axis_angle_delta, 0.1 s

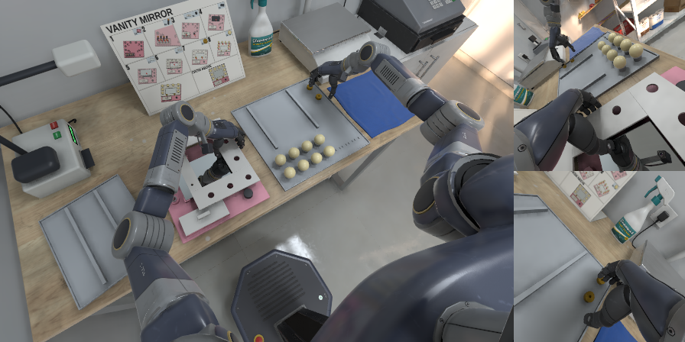R 617 -459 935, 0 0 -100, 96 28 0, 75, tips 15 2 124, 21 91 125, 4 92 125, -13 92 121, -27 90 109. L 550 -29 920, -9 -1 -100, -1 100 0, 67, tips 15 -6 125, 21 -88 126, 4 -87 125, -12 -87 121, -26 -84 111. Base. Camera 153 118 1611, 37 -24 -90, -49 -87 3

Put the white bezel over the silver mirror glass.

right gripper: 7.5; thumb: 0.0 0.0 0.0; index: 0.0 0.0 0.0; middle: 0.0 0.0 0.0; ring: 0.0 0.0 0.0; little: -0.1 0.3 -0.2
left position: 0.0 0.0 0.0; gripper: 5.9; thumb: 0.0 -0.3 0.0; index: 0.0 0.4 0.0; middle: -0.1 0.3 0.0; ring: -0.1 0.5 0.0; little: -0.1 -0.2 -0.1
